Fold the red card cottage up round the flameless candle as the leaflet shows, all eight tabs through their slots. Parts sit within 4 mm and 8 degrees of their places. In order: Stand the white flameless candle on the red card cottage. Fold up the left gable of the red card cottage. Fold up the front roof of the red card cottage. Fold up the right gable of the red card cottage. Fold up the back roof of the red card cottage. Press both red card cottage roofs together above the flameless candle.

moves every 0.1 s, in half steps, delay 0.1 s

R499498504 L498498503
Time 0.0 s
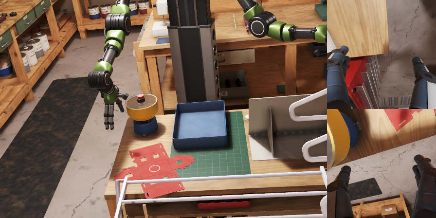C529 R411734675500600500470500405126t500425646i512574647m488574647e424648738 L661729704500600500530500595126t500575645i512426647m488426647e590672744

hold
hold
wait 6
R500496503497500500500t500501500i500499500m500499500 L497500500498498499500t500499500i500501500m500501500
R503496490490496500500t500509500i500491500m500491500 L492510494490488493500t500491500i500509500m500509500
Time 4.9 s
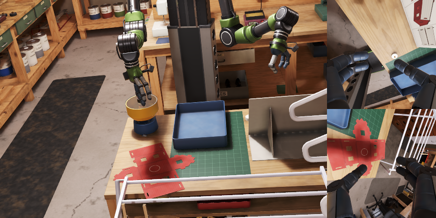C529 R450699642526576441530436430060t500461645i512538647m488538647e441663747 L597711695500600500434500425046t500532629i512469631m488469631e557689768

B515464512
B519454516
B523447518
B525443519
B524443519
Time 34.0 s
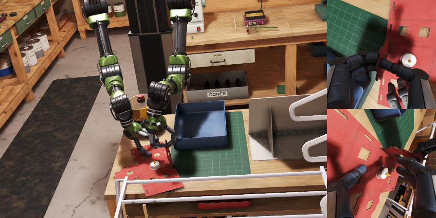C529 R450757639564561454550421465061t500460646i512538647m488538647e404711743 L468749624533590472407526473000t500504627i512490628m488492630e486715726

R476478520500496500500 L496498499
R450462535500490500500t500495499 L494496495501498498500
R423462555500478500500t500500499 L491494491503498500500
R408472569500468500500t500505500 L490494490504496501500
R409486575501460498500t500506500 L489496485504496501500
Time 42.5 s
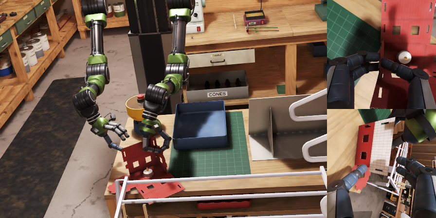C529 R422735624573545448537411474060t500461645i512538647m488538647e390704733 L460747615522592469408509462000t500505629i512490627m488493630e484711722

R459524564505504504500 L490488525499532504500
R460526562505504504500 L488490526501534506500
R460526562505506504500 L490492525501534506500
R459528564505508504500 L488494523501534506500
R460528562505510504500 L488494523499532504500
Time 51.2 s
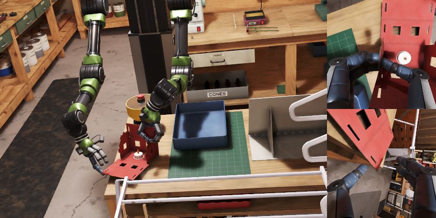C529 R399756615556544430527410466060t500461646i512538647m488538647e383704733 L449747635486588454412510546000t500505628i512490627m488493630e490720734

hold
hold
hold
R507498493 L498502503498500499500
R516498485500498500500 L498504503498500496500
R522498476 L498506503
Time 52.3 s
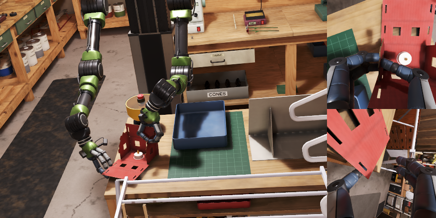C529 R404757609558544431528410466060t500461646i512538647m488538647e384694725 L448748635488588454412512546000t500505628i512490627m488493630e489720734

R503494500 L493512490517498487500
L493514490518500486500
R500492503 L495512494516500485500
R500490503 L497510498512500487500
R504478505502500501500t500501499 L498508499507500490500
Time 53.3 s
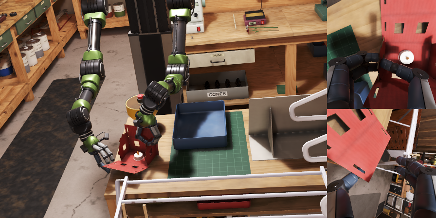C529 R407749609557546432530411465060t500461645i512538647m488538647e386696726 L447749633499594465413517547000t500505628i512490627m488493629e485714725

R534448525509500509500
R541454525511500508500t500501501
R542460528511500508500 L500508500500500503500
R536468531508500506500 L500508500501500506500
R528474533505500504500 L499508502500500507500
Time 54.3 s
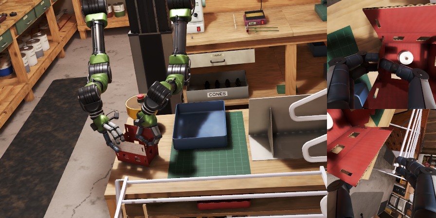C529 R419734620553556436536417458059t500461646i512538647m488538647e393704733 L448749632495593465413513547000t500504628i512490627m488493629e486714726

R505498516
R505498514
R505500514t500499499
R505500514
R507500515
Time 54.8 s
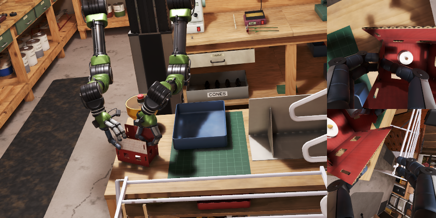C529 R420734624553556436536417458059t500461645i512538647m488538647e393707737 L447749632495593465413513547000t500504628i512490627m488493629e486714726

R506498512
R505500511
hold
Rt500500501
hold
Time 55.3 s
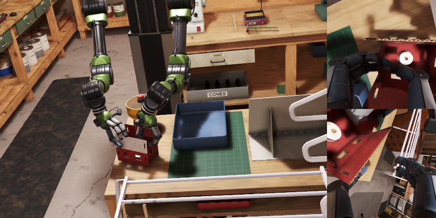C529 R421734626553556436536417458060t500461645i512538647m488538647e394708738 L447749632495593465413513547000t500504628i512490627m488493629e486714726

hold
R498498496t500491500i500509500m500509500 Lt500494498i500507497m500514491
R496498492t500480499i500517500m500517500 L499508502500500503500t500495499i500506497m500513492
R495498486t500469498i500524500m500524500 Lt500496499i500505497m500512492
R493500485t500472497 Lt500496500i500505498
R490500480t500480496 Li500504498m500511493
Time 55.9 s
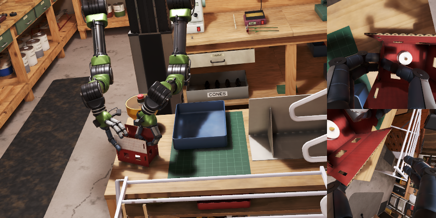C529 R420734624554556437536417458103t500437645i512557647m488557647e394708737 L447749632494593465413512547000t500505628i512490627m488493630e486714726

R486496478500498500500t500498500 L502506501t500496499
R485488477495488506500t500508502 Lt500496499m500510493
R485474479492476514500t500510503
R492462494488462521500t500507501 Li500503499m500510494
R499456509486452527500
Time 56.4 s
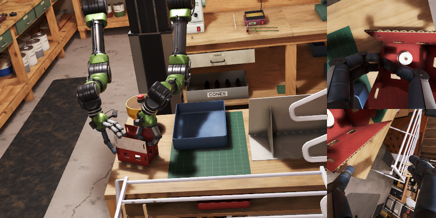C529 R418732620556556440543418463112t500434645i512563647m488563647e392703732 L447749632494593465413512547000t500506629i512490627m488493629e486714726

R504456522483448530500
R506456526485446531500
R507458527485446531500
R507462527486446532500
R507466527488446533500
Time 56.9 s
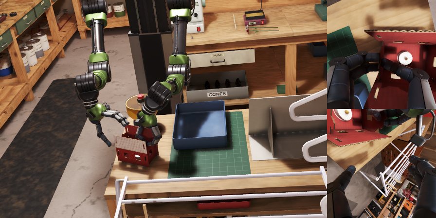C529 R419723624564563456568427494110t500436645i512563647m488563647e393701730 L447749632494593465413512547000t500506629i512490627m488493629e486714726

R507468527488446533500
R507472527490446535500
R507474527490446537500
R507476527492446539500
R510478527492448539500
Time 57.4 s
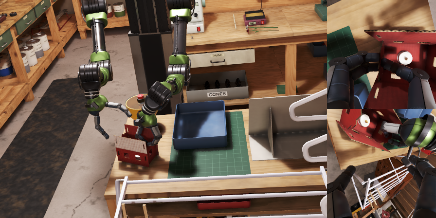C529 R420717630559577475580448529110t500436645i512563647m488563647e395699729 L447749632494593465413512547000t500506629i512490627m488493629e486714726

R510482527493448537500
R512488528495448538500
R509498529496450539500 Lt500496498m500509495
R509510529497450542500
R510522530497450542500
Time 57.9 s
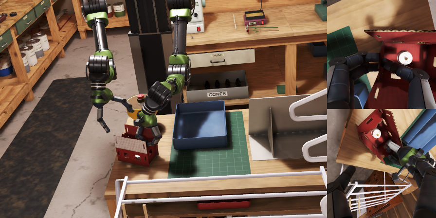C529 R422715636542590490574472561110t500436645i512563647m488563647e400698729 L447749632494593465413512547000t500506629i512490627m488493629e486714726

R510532530497450542500
R512544528498452543500
R512556528498456543500
R510562527499460542500
R508564526501464536500
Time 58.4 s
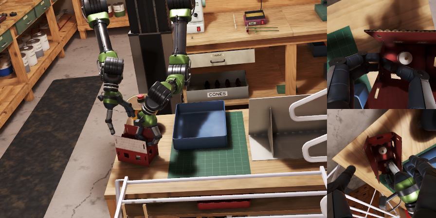C529 R423724642514599499553494584110t500436645i512563647m488563647e406702733 L447749632494593465413512547000t500506628i512490627m488493629e486714726

R505544516500476524500 L499506502
R503524510501488513500
R500506503499496504500
hold
R499500502
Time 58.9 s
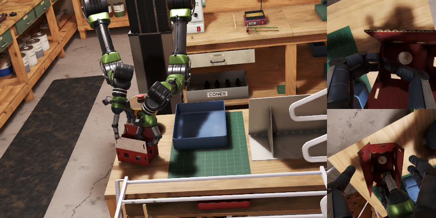C529 R424731645500600500542500591110t500436645i512563647m488563647e409706738 L447749632494593465413512547000t500506628i512490627m488493629e486714726

hold
hold
R499500502
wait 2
R495518504t500509500i500492500m500492500
R493534503500502500500t500513500i500488500m500488500 L499506502498500499500
R495538504t500513500i500488500m500488500 L498506503t500495498m500508496
R496528502t500513500i500488500m500488500 L498506503498500496500
R499516504t500499500i500488500m500488500
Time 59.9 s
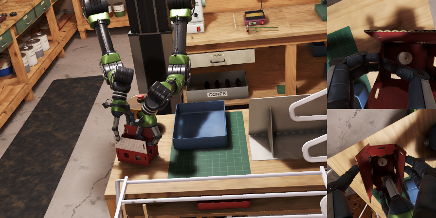C529 R423735645500600500543500590089t500447645i512553647m488553647e408708739 L447749632494593464413513547000t500506628i512490627m488493629e486715726

Rt500502500i500499500m500499500 L499506502
R502504504t500508500i500498500m500498500
R502502504t500518499i500496500m500496500
R503502507t500517499i500491500m500491500
Rt500517498i500485499m500485499
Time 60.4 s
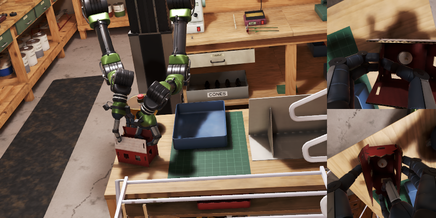C529 R423737645500600500543500590074t500456645i512546647m488546647e408709740 L447749632496593464413514547000t500506628i512490627m488493629e486715726

R503500507t500514498i500483498m500483498
R501500506t500514498i500484498m500484498
R501500506t500513498i500485498m500485498
R500500503t500511498i500486498m500486498
R500500503t500507499i500491499m500490499
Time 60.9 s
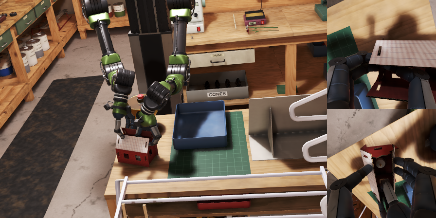C529 R424738647500600500543500590040t500474643i512531646m488531646e408709741 L447749632496593464413514547000t500506628i512490627m488493629e486715726

R500500503t500503501i500494500m500494500
R500502503t500500501i500497500m500496500
R502502504t500499501i500498500m500497500
R502504504t500499500i500499500m500498500
R502504504t500499500m500499500
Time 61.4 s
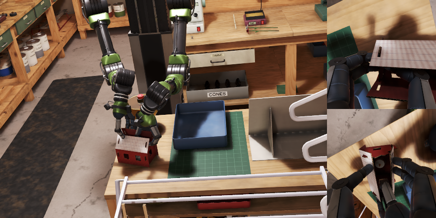C529 R424738647500600499543501590039t500474645i512529646m488530646e408710742 L447749632496593464413514546000t500505628i512490627m488493629e485714726

R502504504t500499500i500500501
R503504507i500501500
Rt500499501m500500499
R503506507m500501500
R503506507
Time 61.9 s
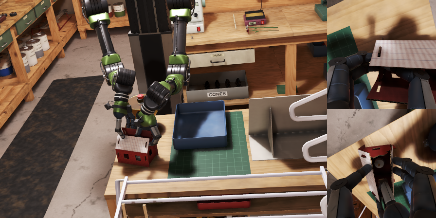C529 R424738648500600499543501590042t500471645i512530647m488530646e408710742 L447749632496593464413514547000t500505628i512490627m488493629e486715726

R503506507
R503506507m500499500
R503508507
R501508508
R503508510
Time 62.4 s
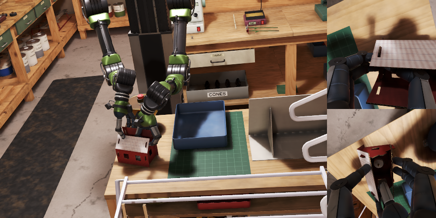C529 R425738648500600499543501590045t500469646i512531646m488531646e409711743 L447749632496593464413514547000t500505628i512490627m488493629e486715726

hold
R504508508
R503508507 Lt500494497m500507497
hold
hold
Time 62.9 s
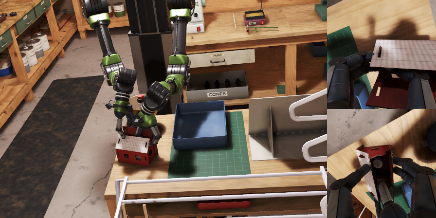C529 R425738649500600499543501590046t500468646i512531646m488531646e409711744 L447749633496593464413514547000t500505628i512490628m488493629e486715726

L499498502
hold
hold
L500500500
L500498503
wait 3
Rt500502500 Lt500495497
R498506499 Lt500498499i500502499m500504499
R496506495 L499500502t500501500i500499500m500501500
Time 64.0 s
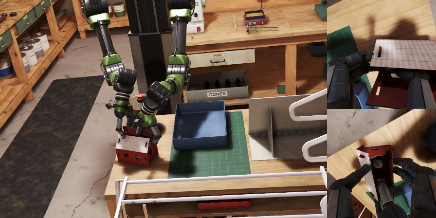C529 R425738649500600499543501590046t500468646i512531646m488531646e409711744 L447749633496593464413514547000t500505628i512489628m488493630e486715726

R496504495 L500502500t500502500i500498500m500499500
R497504498 L501504498t500503500i500497500m500497500
L504504498t500504500i500496500m500496500
L505500496t500511500i500490501m500491500
L507492500t500513500
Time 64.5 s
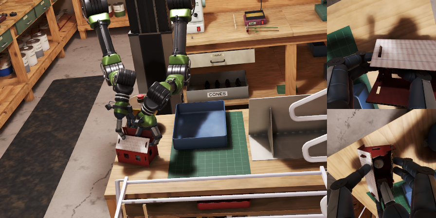C529 R425739648500600499543501590045t500469646i512531646m488531646e409711743 L448750632496593464413514547006t500510629i512486628m488489630e486715726

L506484505t500509501i500495502
L507472510t500503500i500501501
L507462515t500499500i500503501
L510454517t500499500
L511452515
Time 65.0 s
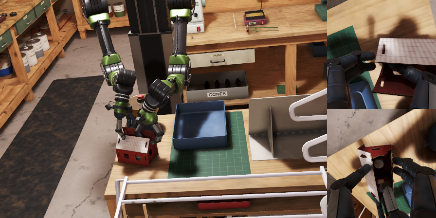C529 R425739648500600499543501590045t500469646i512531646m488531646e409711743 L449746633496593464413514547021t500520629i512481630m488482631e486715726

L512464511
hold
L502492504
hold
L499498502
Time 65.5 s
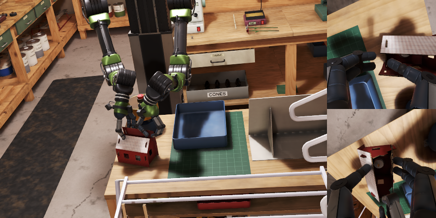C529 R425739648500600499543501590045t500469646i512531646m488531646e409711743 L451740635496593464413514547020t500519629i512482630m488482631e487715726

hold
Rt500504499i500496499m500496499 L506492495
R497502500t500506499i500495499m500495499 L517478483
R496504499 L527466470
R497504498 L531460464
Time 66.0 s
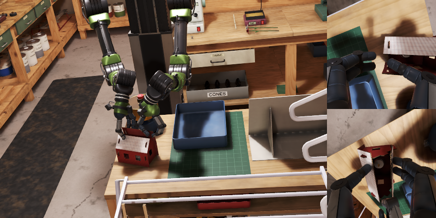C529 R425739648500600499543501590041t500471645i512529646m488529646e409711743 L452738633496593464413514547020t500519629i512482630m488482631e487714725

R497504498 L534460463
L534460463
R496504499t500502500m500496500 L528466471
R496504499 L517478483
R495504496
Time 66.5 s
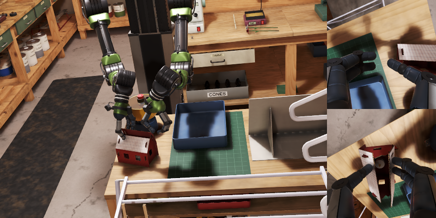C529 R424739647500600499543501590038t500473645i512529646m488529646e408710742 L459730626495593464413514547020t500519629i512482630m488482631e489708717

hold
R495504496t500503500i500495500m500495499 L499498502
R495504496
R495504496
R495504496
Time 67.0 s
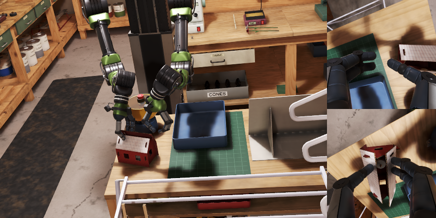C529 R424740646500600500543500590034t500476645i512527646m488527646e408710742 L460730625496593464413514547020t500519629i512482630m488482631e490708716

R496506499
R496510499
R497512500t500502500i500495499m500495499
R498514503
R499516504
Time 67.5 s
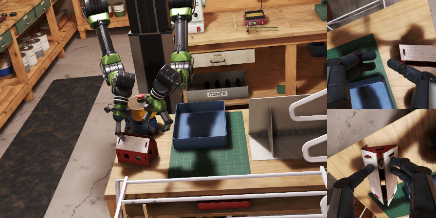C529 R424740645500600499543501590031t500477645i512525646m488525646e408710741 L460730625496593464413514547020t500519629i512482630m488482631e490708716

R500518507
hold
R498516506
R498516503
R496516499
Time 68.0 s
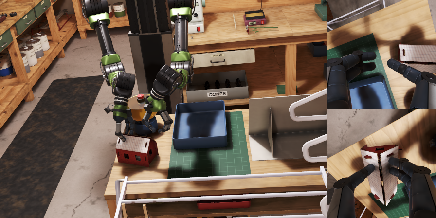C529 R424741646500600499543501590028t500478644i512523645m488523645e408710742 L460730625496593464413514547020t500519629i512482630m488482631e490708716

R494516495
R493514493
R493514493
Rt500502500i500499500m500499500
hold
